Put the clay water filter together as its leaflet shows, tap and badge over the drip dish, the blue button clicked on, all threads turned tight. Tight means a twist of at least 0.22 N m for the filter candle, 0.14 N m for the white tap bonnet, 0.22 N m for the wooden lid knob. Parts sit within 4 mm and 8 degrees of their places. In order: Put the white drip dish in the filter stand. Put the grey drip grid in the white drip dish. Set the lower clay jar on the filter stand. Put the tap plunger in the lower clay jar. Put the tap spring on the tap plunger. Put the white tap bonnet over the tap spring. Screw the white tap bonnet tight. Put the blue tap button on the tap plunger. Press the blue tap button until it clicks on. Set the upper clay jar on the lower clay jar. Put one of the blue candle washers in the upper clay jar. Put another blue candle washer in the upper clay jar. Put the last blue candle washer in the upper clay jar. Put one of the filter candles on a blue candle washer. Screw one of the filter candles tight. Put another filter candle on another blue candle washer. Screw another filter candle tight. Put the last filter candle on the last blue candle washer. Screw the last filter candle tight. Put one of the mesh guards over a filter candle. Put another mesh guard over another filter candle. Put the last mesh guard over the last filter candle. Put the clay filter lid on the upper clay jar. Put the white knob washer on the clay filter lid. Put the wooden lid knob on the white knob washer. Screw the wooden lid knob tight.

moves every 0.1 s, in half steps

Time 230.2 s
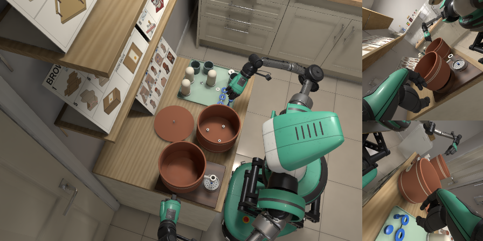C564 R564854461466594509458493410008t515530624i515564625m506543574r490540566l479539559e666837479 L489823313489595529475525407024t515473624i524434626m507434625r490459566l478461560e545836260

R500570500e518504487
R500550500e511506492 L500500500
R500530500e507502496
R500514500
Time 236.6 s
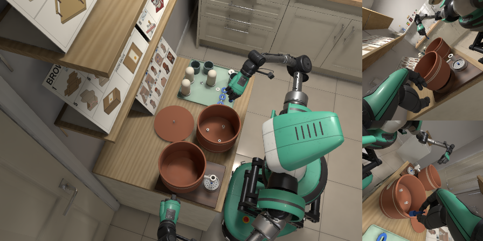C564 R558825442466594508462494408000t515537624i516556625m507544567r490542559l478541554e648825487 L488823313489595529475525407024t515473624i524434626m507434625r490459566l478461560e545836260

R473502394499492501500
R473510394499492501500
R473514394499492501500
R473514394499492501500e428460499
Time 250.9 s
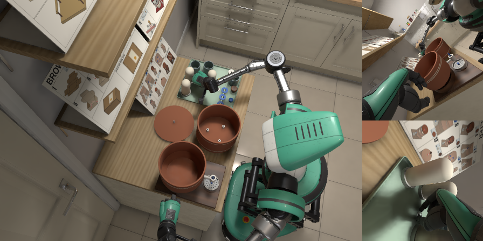C564 R527880499527587542416500553003t515533625i516558626m506543574r490540566l479539559e615818488 L488823313489595529475525407024t515473624i524434626m507434625r490459566l478461560e545836260

Rt501507498i501495498r500500497
R500496500m500500497r500500497l500500497
R500486500m500500497r500500497
R500460500r500501498l500501498
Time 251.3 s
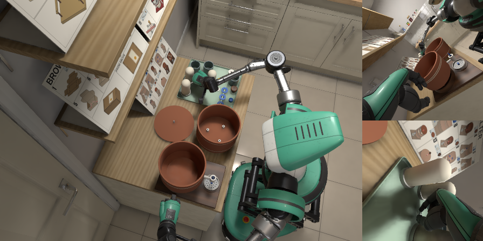C564 R526879499527587542416500554001t515534624i516558625m506544570r490540562l479539556e615818488 L488823313489595529475525407024t515473624i524434626m507434625r490459566l478461560e545836260

R501432496m500500498
R501408482
R503400466e500472494
R501404445500490500500e503468494
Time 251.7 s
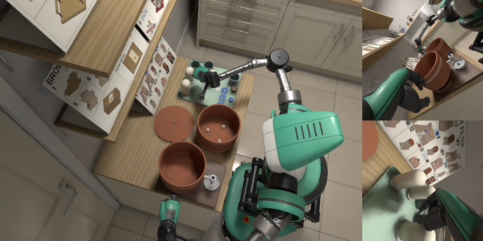C564 R527860494526587542415500553001t515534624i516558625m506544569r490541561l478540555e617814488 L488823313489595529475525407024t515473624i524434626m507434625r490459566l478461560e545836260

R503416429500478500500
R506434412500470500500i500494499m500500499r500501499
R508450401500468497500t501506499l501500499
R510464394499468499500i501494498m500500498r500501498
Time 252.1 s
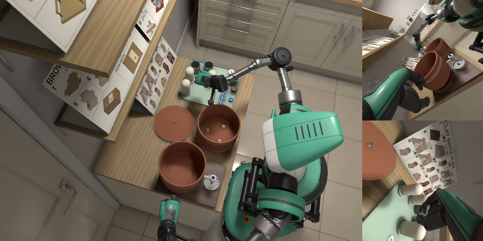C564 R528847476517586547406500534001t515534624i516558626m506544568r490542560l479540555e618810487 L488823313489595529475525407024t515473624i524434626m507434625r490459566l478461560e545836260

R507474391499468499500e489476492
R507478388500468500500l500500499e484472490
R507478388500468500500e477468486
R508478390499470499500
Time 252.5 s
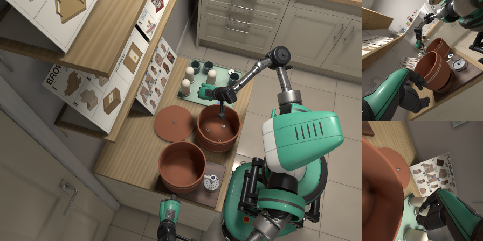C564 R529843456507586550401499515001t515534625i516557625m506544567r490542559l478540554e614805485 L488823313489595529475525407024t515473624i524434626m507434625r490459566l478461560e545836260

R508480390499470499500
R507480388497470500500
R507480388499468501500e463468475
R508478390500468500500e462464470
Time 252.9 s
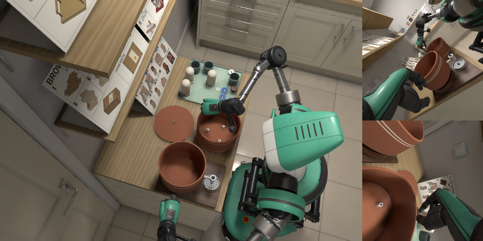C564 R531838430495586550400500490001t515534625i516557625m506544567r490542559l478540554e607798480 L488823313489595529475525407024t515473624i524434626m507434625r490459566l478461560e545836260

R508478390499468499500e462460465
R507478391499470499500
R507478391497470500500
R507478391499470501500
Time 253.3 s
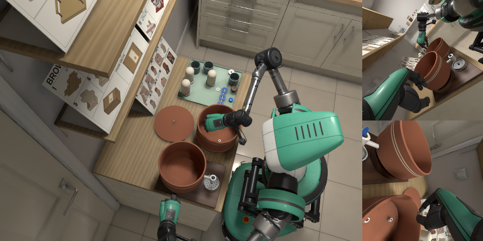C564 R532834408485586548405500469001t515534625i516557625m506544567r490542559l478540554e598791472 L488823313489595529475525407024t515473624i524434626m507434625r490459566l478461560e545836260

R508478393499468501500e460468449
R507478391500468500500e462468448
R508478390499468499500e462472445
R507480391499470499500e459476442
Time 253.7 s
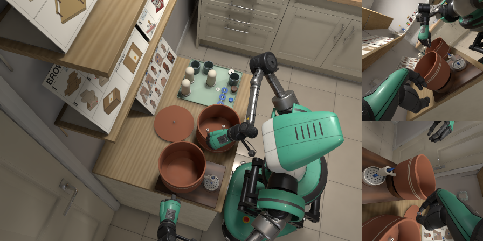C564 R533830385475586543414501449001t515534625i516557625m506544567r490542559l478540554e590784461 L488823313489595529475525407024t515473624i524434626m507434625r490459566l478461560e545836260

R507480391499472501500e462478439
R508484393499472501500e462482436
R508494393499470501500e463490438
R507508400500468500500e465498445
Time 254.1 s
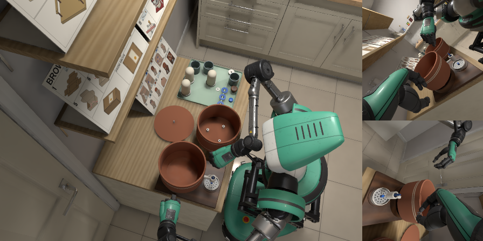C564 R535827365467586538425500434001t515534625i516557625m506544567r490542559l478540554e582780448 L488823313489595529475525407024t515473624i524434626m507434625r490459566l478461560e545835260

R506528412499468499500e465510456
R503548441497478500500e470514467
R501562467e476514476
R501558487
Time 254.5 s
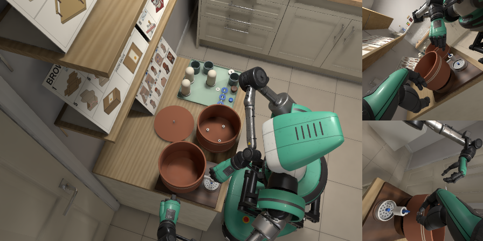C564 R535838351462587532436500424001t515534625i516557625m506544567r490542559l478540554e576782440 L488823313489595529475525407024t515473624i524434626m507434625r490459566l478461560e545835260

R501542496
R500522500500500500500
R500512503
hold
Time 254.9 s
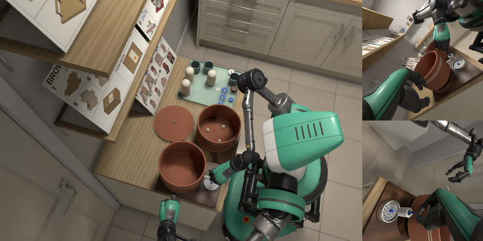C564 R535842351462587532436500424001t515534625i516557625m506544567r490542559l478540554e574784439 L488823313489595529475525407024t515473624i524434626m507434625r490459566l478461560e545835260

R501500501
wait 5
R501500499
R503500497
R506500497t501507498
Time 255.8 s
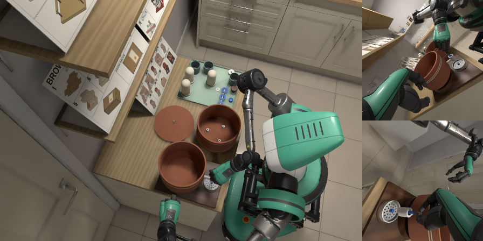C564 R536842351462587532436500424001t515534625i516557625m506544567r490542559l478540554e574784438 L488823313489595529475525407024t515473624i524434626m507434625r490459566l478461560e545835260

R507500496
R506502497
R504506499
R500508500
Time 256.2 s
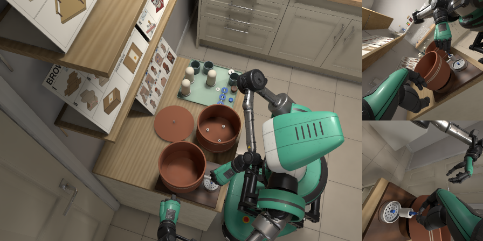C564 R537843350462587532436500424001t515535624i516557625m506544567r490542559l478540554e573784438 L488823313489595529475525407024t515473624i524434626m507434625r490459566l478461560e545835260

R500510500
R500510500
R501510501
R500510500
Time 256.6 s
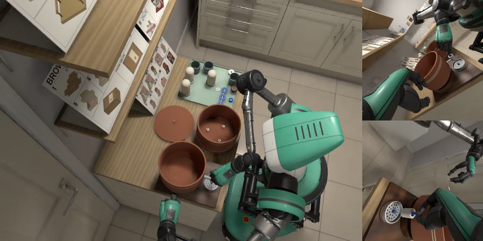C564 R536845350462587532436500424001t515535624i516557625m506544567r490542559l478540554e573784438 L488823313489595529475525407024t515473624i524434626m507434625r490459566l478461560e545835260

R500510500
R500510500
R500500500
Rt500503499
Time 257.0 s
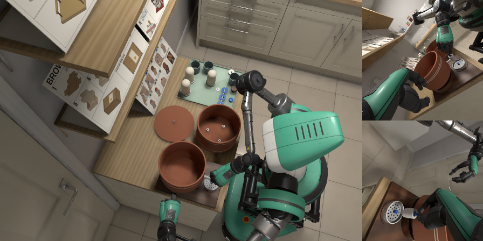C564 R536847350462587532436500424000t516539623i517553624m506544567r490542559l478540554e572785437 L488823313489595529475525407024t515473624i524434626m507434625r490459566l478461560e545835260

hold
hold
hold
hold
R503498500
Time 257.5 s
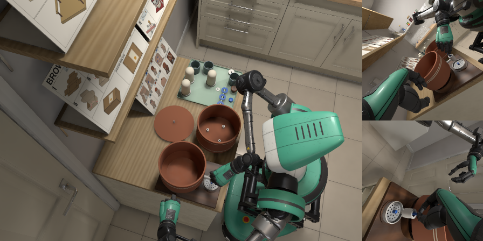C564 R536846350462587532436500424000t516540623i517553624m506544567r490542559l478540554e572785437 L488823313489595529475525407024t515473624i524434626m507434625r490459566l478461560e545835260

R504498499t500499500i499500500
R506496497t499501502i499500502m500500508r500498507l500499506
R507494496
R508492494t499502501i500497500
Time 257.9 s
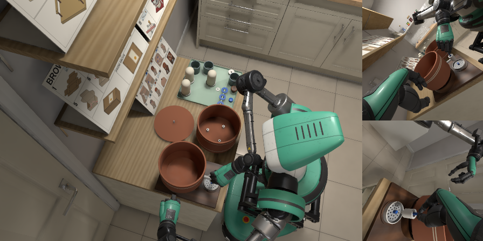C564 R537845350462587532436500424000t515540625i516554626m506543574r490540565l478539559e573785437 L488823313489595529475525407024t515473624i524434626m507434625r490459566l478461560e545835260

R507492493t500502499i501495499
R506494494t501507497i502491497m500500498r500500499l501500499
Rm500500497r500500497l501500497
Ri501493498m500500497
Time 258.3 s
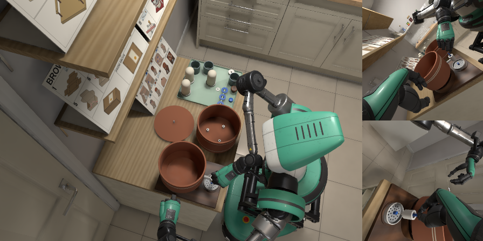C564 R538844349462587532436500424000t515540624i517551625m506544573r490540564l479539558e573784436 L488823313489595529475525407024t515473624i524434626m507434625r490459566l478461560e545835260

Rm500500497r500500498
R501492499t500504499i500496499m500500499
R503482497t500498500i499503500m500500501r500500501l500500501
R503472497t500493500i499511501m500500504r500500502l500500502
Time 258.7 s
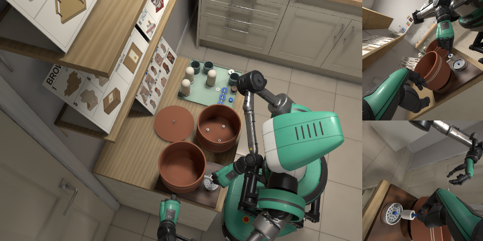C564 R539843349462587532436500424000t515539624i517551626m506544571r490540563l479539557e573784436 L488823313489595529475525407024t515473624i524434626m507434625r490459566l478461560e545835260

R503466500t500492500i498514501
R501472524500504500500i499512501r500500502l500500502
R501486558500508500500t500501500i500501499
R500496591500514500500t500499500i500500499e534504574
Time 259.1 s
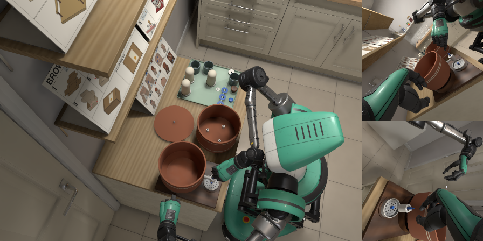C564 R539838356463587534433500426004t515533624i516561626m506544574r490540566l479539559e575783441 L488823313489595529475526407024t515473624i524434626m507434625r490459566l478461560e545835260

R500498607500516500500t500494500i499505499e544508586
R501498615500518500500t500487500i499513499e551516590
R501498615501518499500t500485500i499515500e554524590
R500500616501518499500t500490500e561530586
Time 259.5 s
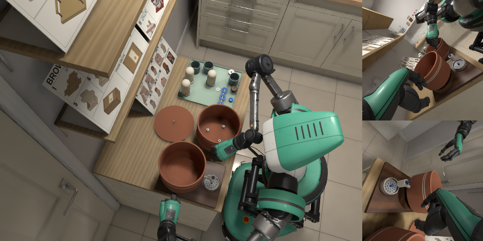C564 R539838376467587537425499434020t515522624i515572626m506544574r490540566l479539559e585786459 L488823313489595529475526407024t515473624i524434626m507434625r490459566l478461560e545836260

R499500615501518499500i500505500e567532581
R500500616501518499500e572536575
R500498616500518500500e576542568
R500498616500518500500
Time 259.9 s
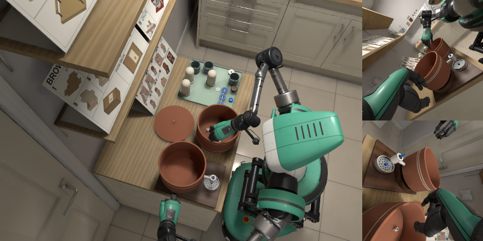C564 R539838403472587541417499445028t515517624i515577626m506544574r490540566l479539559e600794476 L488823313489595529475526407024t515473624i524434626m507434625r490459566l478461560e545835260

R501498615501518499500
R504498615501518499500
R507500615503518500500
R513500615501518501500
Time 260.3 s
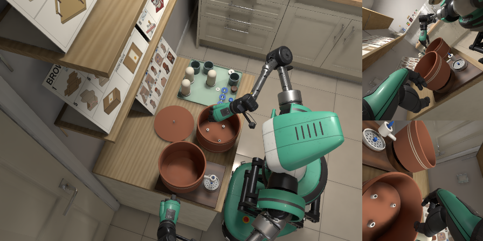C564 R539837424477587544411500454028t515517624i515577626m506544574r490540566l479539559e617806486 L488823313489595529475526407024t515473624i524434626m507434625r490459566l478461560e545835260

R517498613500518500500
R523498613501518499500
R527498612501518499500
R533498609500518500500
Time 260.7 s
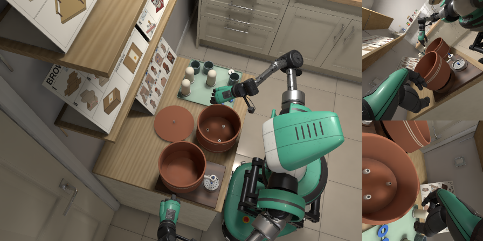C564 R544837450484587547406500467028t515517624i515577626m506544574r490540566l479539559e635818489 L488823313489595529475526407024t515473624i524434626m507434625r490459566l478461560e545835260

R537498607500518500500
R541498606503518500500
R544498606503518500500e564548484
R544498606500518500500e555550482 Le497504503
